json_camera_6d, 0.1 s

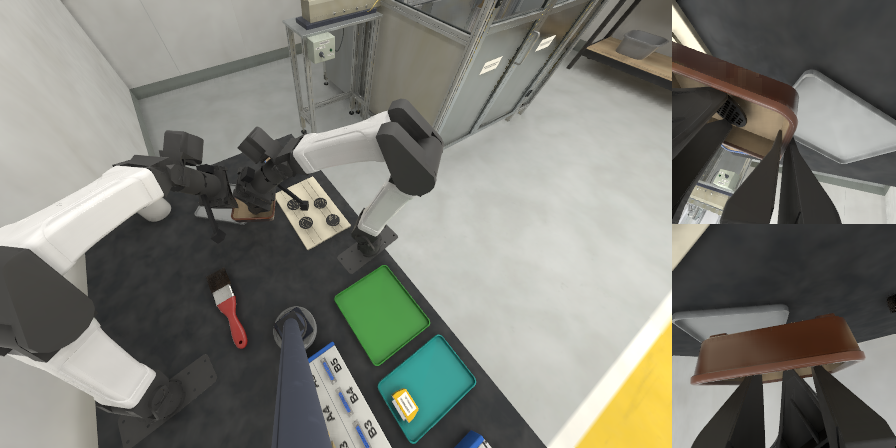R -232 -54 656, -74 38 56, 6 86 -50, 44. L -295 -52 650, 14 0 99, -98 16 14, 5. Camera 629, 0 -51 -86
{"right": {"position": [-0.232, -0.054, 0.656], "rotation": [0.673, 0.338, 0.658, 0.058, 0.863, -0.502], "gripper": 0.044}, "left": {"position": [-0.295, -0.052, 0.650], "rotation": [0.163, 0.986, -0.021, -0.977, 0.164, 0.136], "gripper": 0.005}}

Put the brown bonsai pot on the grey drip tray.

{"right": {"position": [-0.232, -0.054, 0.656], "rotation": [0.672, 0.338, 0.659, 0.058, 0.863, -0.502], "gripper": 0.042}, "left": {"position": [-0.295, -0.052, 0.650], "rotation": [0.163, 0.986, -0.021, -0.977, 0.164, 0.138], "gripper": 0.000}}
